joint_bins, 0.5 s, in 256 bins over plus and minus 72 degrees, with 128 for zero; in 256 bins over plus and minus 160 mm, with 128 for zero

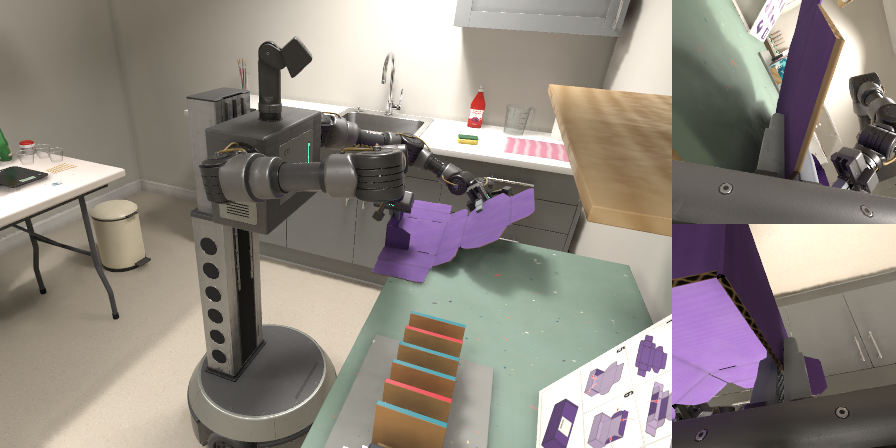R joints 102 5 -98 112 -44 -3 109, 407 134 914, 0 59 -81, -100 0 0, 3. L joints 72 44 -94 60 17 71 -43, 649 241 936, 5 -100 3, -63 -1 78, 3. Torso joints 625. Base. Camera 651 -1079 1491, -30 84 -45, 93 36 5

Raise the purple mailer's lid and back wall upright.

127 135 127 129 128 131 123 0 143 135 103 152 154 111 93 0 128 128 128 128
